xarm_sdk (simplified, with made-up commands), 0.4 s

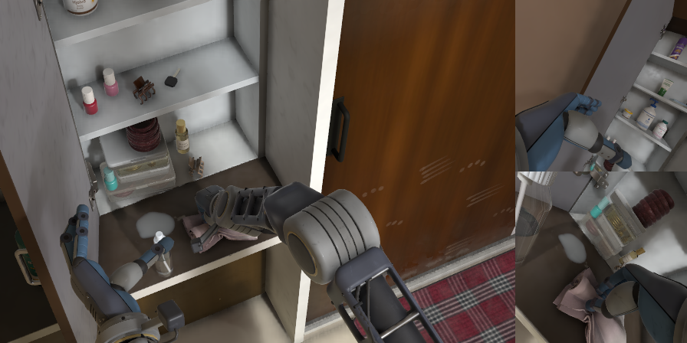R 842 75 18, 3 1 -100, 97 23 4, 4, tips 12 25 105, 17 41 105, 2 42 105, -11 39 103. L 511 232 583, 84 -52 -13, -54 -83 -14, 81, tips 13 10 103, 18 -89 104, 3 -89 105, -11 -90 102. Camera -8 227 1404, 55 -16 -82, -27 -96 1
right.set_servo_cartesian([841.8, 75.0, 18.2, 178.0, 0.0, 103.5])
right.set_gripper_position(42)
right.move_thumb(12.0, 25.0, 105.3)
right.move_index(17.5, 41.2, 105.2)
right.move_middle(1.8, 41.9, 105.3)
right.move_ring(-10.7, 38.5, 102.8)
left.set_servo_cartesian([510.6, 231.9, 583.2, -133.5, -79.1, -78.9])
left.set_gripper_position(850)
left.move_thumb(12.6, 10.3, 103.3)
left.move_index(17.8, -89.0, 104.3)
left.move_middle(3.4, -89.5, 105.3)
left.move_ring(-10.6, -90.1, 102.1)

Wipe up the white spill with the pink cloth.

right.set_servo_cartesian([843.1, 81.4, 36.0, 176.3, -0.6, 106.7])
right.set_gripper_position(0)
right.move_thumb(17.4, 63.1, 86.3)
right.move_index(14.5, 20.2, 93.2)
right.move_middle(4.3, 31.7, 99.7)
right.move_ring(-10.5, 37.7, 102.4)
left.set_servo_cartesian([510.8, 232.0, 583.2, -133.2, -79.1, -79.2])
